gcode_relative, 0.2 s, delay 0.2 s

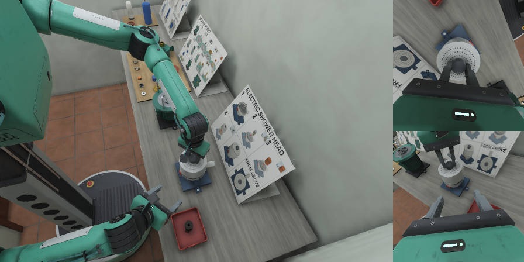R 420 -279 196, 62 53 -58, 65 -76 0, 76. L 544 -134 149, -1 0 -100, -69 73 0, 33. Base. Camera 423 -547 915, 18 57 -81, 96 -26 3

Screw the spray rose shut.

T2 G91 G1 X0.2 Y-0.4 Z-0.3 A0.1 B-0.1 C-23.8 S0.0
